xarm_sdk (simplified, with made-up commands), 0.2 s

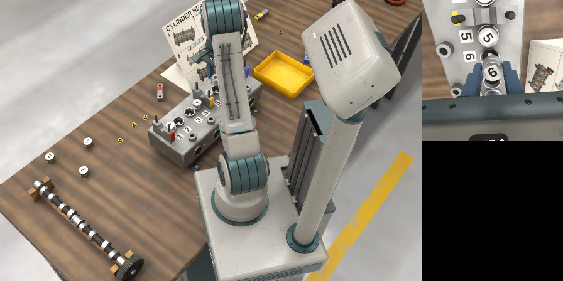R 19 -500 183, 0 1 -100, 62 -79 0, 31. Base. Camera 278 610 1312, -13 -59 -80, -98 21 0
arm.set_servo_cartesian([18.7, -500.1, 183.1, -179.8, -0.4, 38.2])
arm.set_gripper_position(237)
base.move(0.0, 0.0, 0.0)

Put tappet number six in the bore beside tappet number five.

arm.set_servo_cartesian([18.8, -500.3, 167.2, -179.6, -0.3, 38.2])
arm.set_gripper_position(157)
